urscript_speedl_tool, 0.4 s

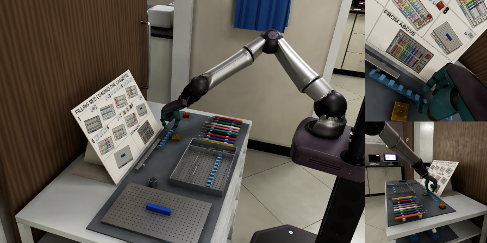R -19 737 1285, 0 100 0, -94 0 34, 10, tips 15 29 124, 15 65 126, 6 43 74, -10 40 66, -21 39 60. Base. Camera 1646, 2 48 88, 100 -5 0

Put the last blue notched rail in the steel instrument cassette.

speedl(in_tool([0.001, 0.000, 0.032, 0.00, 0.00, 0.00]), a=5)
rq_move(226)
set_thumb([0.000, 0.000, 0.000])
set_index([0.000, 0.000, 0.000])
set_middle([0.000, 0.000, 0.000])
set_ring([0.000, 0.000, 0.000])
set_little([0.000, 0.000, 0.000])
set_base([0.000, 0.000, 0.000])
